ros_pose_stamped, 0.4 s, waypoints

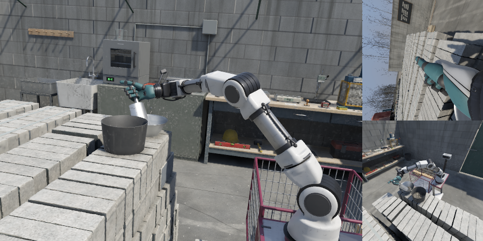R 48 -859 1281, 86 -47 20, -33 -81 -48, 0, tips 70 93 80, 22 41 62, 6 39 53, -12 41 47. Camera 1179 -399 1481, -95 -17 -26, -20 98 7
pose: {position: {x: 0.0478, y: -0.8588, z: 1.2806}, orientation: {x: -0.553, y: 0.306, z: -0.775, w: 0.004}}
gripper: {position: 0.0000}
thumb: {thumb_x: 0.0696, thumb_y: 0.0926, thumb_z: 0.0796}
index: {index_x: 0.0221, index_y: 0.0414, index_z: 0.0624}
middle: {middle_x: 0.0057, middle_y: 0.0394, middle_z: 0.0533}
ring: {ring_x: -0.0119, ring_y: 0.0406, ring_z: 0.0466}

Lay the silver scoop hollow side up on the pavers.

pose: {position: {x: 0.0340, y: -0.8761, z: 1.2671}, orientation: {x: -0.493, y: 0.371, z: -0.784, w: 0.070}}
thumb: {thumb_x: 0.0640, thumb_y: 0.0959, thumb_z: 0.0793}
index: {index_x: 0.0222, index_y: 0.0429, index_z: 0.0595}
middle: {middle_x: 0.0054, middle_y: 0.0426, middle_z: 0.0538}
ring: {ring_x: -0.0124, ring_y: 0.0430, ring_z: 0.0468}
